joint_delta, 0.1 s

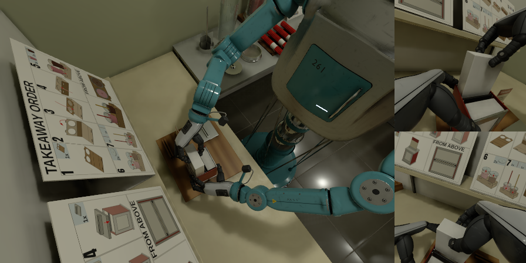R joints 40 21 -39 94 27 -68 59, 562 -91 228, 6 44 -90, 99 -16 -1, 31, tips 15 22 124, 21 67 125, 4 68 125. L joints 63 13 -104 52 13 12 125, 545 -45 124, -15 -80 -58, -98 18 -1, 96, tips 15 11 123, 22 -103 125, 4 -97 126. Torso joints 455. Base. Camera 671 111 883, -24 -37 -90, -81 58 -2

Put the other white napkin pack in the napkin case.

R495500498496495509499486t501515497i499489497m500496499 L501498496499501499504485t502486503i499508502m500506500 B500500500
